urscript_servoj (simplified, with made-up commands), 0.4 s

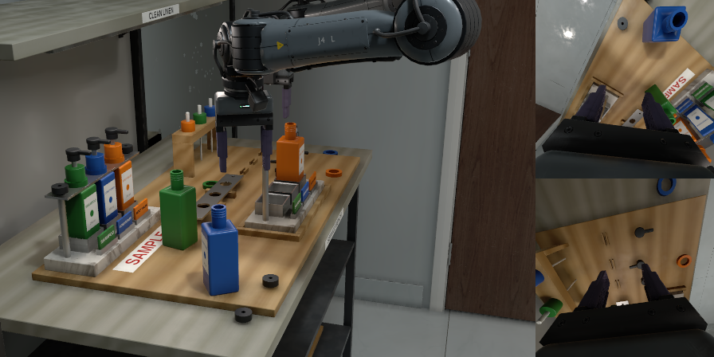R joints -6 0 22 88 -19 -81 -93, 363 -369 146, 0 0 -100, -100 -1 0, 58. L joints -23 8 -12 110 -41 -85 -11, 255 156 192, 0 -1 -100, 91 41 -1, 64. Torso joints 786. Base. Camera -126 1246 580, 28 -90 -34, -96 -30 0
right: servoj([-0.1122, 0.0087, 0.3805, 1.5278, -0.3328, -1.4204, -1.6243])
right: rq_move(98)
left: servoj([-0.3997, 0.1410, -0.2050, 1.9251, -0.7152, -1.4819, -0.1939])
left: rq_move(80)
set_torso([0.786])
set_base([0.000, 0.000, 0.0000])

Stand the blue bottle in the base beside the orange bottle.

right: servoj([-0.1120, 0.0098, 0.3794, 1.5279, -0.3321, -1.4202, -1.6237])
left: servoj([-0.4544, -0.0217, 0.2279, 1.9490, -0.8296, -1.4634, -0.3848])
set_base([0.000, 0.000, 0.0003])
